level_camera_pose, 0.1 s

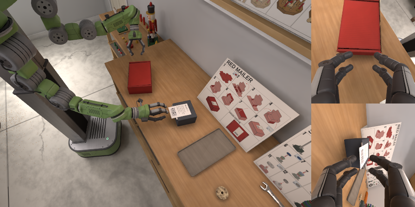R 18 773 472, 93 31 20, 30 -95 7, 31, tips 19 -23 147, 18 23 147, -18 23 147, -18 -23 147. L -159 750 952, 3 85 -53, -100 0 -6, 50, tips 18 33 146, 18 -33 146, -18 -33 146, -18 33 146. Base. Camera 870, -3 82 57, 100 4 0
R505693368593531520530405507031t500500500i500500500m500500500r500500500 L460687488503585447400500494050t500500500i500500500m500500500r500500500 B500500500

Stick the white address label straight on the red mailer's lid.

R509697369593531521530405507030
